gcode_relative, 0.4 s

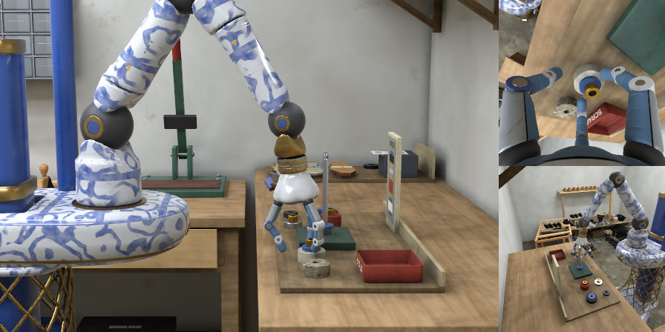R 469 -122 51, 14 0 -99, 99 4 14, 64, tips 0 -41 146, 34 20 146, -34 20 146. Base. Camera 338 -1628 457, 2 99 -16, 100 -2 0

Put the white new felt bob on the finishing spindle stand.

G91 G1 X0.7 Y0.0 Z-15.3 A0.1 B-0.4 C0.0 S72.9
